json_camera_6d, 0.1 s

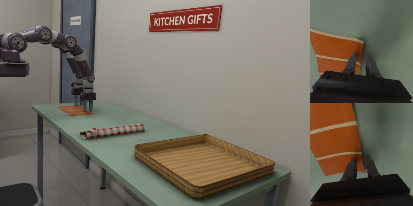R -467 47 1815, -8 98 19, 82 -4 57, 30. L -580 7 1976, -8 98 19, 82 -4 56, 30. Base. Camera 444, 8 -98 -18
{"right": {"position": [-0.467, 0.047, 1.815], "rotation": [-0.564, -0.196, 0.802, 0.822, -0.044, 0.568], "gripper": 0.030}, "left": {"position": [-0.580, 0.007, 1.976], "rotation": [-0.560, -0.200, 0.804, 0.825, -0.043, 0.564], "gripper": 0.030}, "base": [0.000, 0.000, 0.000]}

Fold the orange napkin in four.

{"right": {"position": [-0.449, 0.043, 1.826], "rotation": [-0.565, -0.196, 0.802, 0.822, -0.048, 0.567], "gripper": 0.030}, "left": {"position": [-0.563, 0.002, 1.987], "rotation": [-0.560, -0.200, 0.804, 0.825, -0.047, 0.563], "gripper": 0.030}, "base": [0.000, 0.000, 0.000]}
